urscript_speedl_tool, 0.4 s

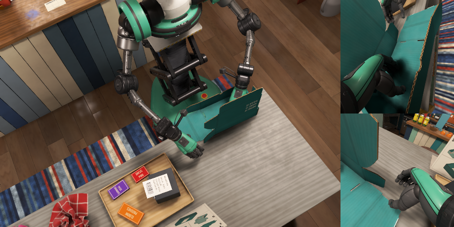R -13 1491 569, 30 93 23, 65 -2 -76, 54, tips 15 12 125, 21 81 125, 4 81 125, -12 82 122, -27 84 109. L 176 1517 771, 0 100 -1, 35 1 94, 52, tips 15 -13 125, 21 -80 126, 4 -80 125, -12 -81 122, -28 -83 109. Base. Camera 2395, -8 89 44, 100 9 0

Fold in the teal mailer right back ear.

speedl(in_tool([0.065, 0.008, 0.034, 0.03, 0.01, 0.08]), a=5) # right
rq_move(136) # right
set_thumb([0.000, 0.014, 0.000]) # right
set_index([0.000, -0.004, 0.000]) # right
set_middle([-0.001, -0.003, 0.000]) # right
set_ring([0.000, -0.008, 0.000]) # right
set_little([-0.001, -0.006, 0.000]) # right
speedl(in_tool([-0.001, -0.001, 0.002, 0.00, 0.00, 0.00]), a=5) # left
rq_move(119) # left
set_thumb([0.000, 0.000, 0.000]) # left
set_index([0.000, 0.000, 0.000]) # left
set_middle([0.000, 0.000, 0.000]) # left
set_ring([0.000, 0.000, 0.000]) # left
set_little([0.000, 0.000, 0.000]) # left
set_base([0.000, 0.000, 0.000])
